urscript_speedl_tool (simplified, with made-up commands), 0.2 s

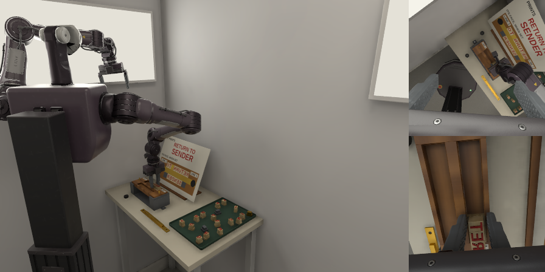R -278 649 1309, 0 100 0, 75 0 66, 28. L -456 126 1364, 10 99 12, 99 -10 3, 110. Base. Camera 738, 0 28 96, 100 1 0

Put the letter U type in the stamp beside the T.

right: speedl(in_tool([0.001, 0.000, -0.006, 0.00, 0.00, 0.00]), a=5)
right: rq_move(175)
left: speedl(in_tool([0.000, 0.000, 0.000, 0.00, 0.00, 0.00]), a=5)
left: rq_move(0)
set_base([0.000, 0.000, 0.00])
